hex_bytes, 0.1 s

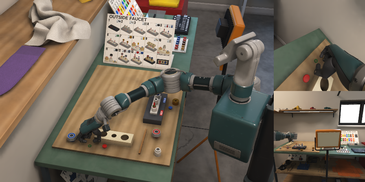R -213 1121 1092, 1 100 2, -100 1 -5, 13, tips 17 27 106, 17 67 108, 7 43 74, -10 40 66, -21 39 59. Base. Camera 1152, 0 60 80, 100 0 0

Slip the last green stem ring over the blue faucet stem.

80680C815800800800DC5800800800800800800800800800800800800800800800800800800
